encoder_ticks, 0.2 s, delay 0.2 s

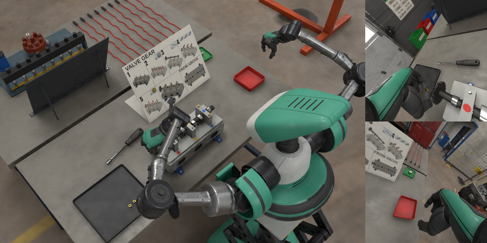R joints 124 87 -89 114 -102 86 -140, 471 -401 251, -1 0 -100, 97 -26 -1, 22, tips 15 21 124, 16 72 125, 6 44 74, -10 40 66, -21 39 60. L joints 149 61 -127 127 80 -99 112, 439 282 189, -1 -1 -100, -56 -83 1, 0, tips 18 -35 106, 19 -55 108, 7 -45 63, -10 -43 56, -22 -42 51. Torso joints 226. Base. Camera -257 697 1404, 47 -38 -80, -65 -76 -2
3455,3035,1032,3342,884,3021,458,22,15,21,124,16,72,125,6,44,74,-10,40,66,-21,39,60,3741,2743,604,3492,2955,923,3323,0,18,-35,106,19,-55,108,7,-45,63,-10,-43,56,-22,-42,51,226,0,0,2048

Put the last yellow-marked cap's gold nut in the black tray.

3453,3034,1031,3342,882,3019,458,22,15,21,124,16,73,125,6,44,74,-10,40,66,-21,39,60,3695,3151,690,3575,2773,1012,2792,0,19,-40,104,20,-49,104,7,-45,63,-11,-43,56,-21,-42,52,227,0,0,2048
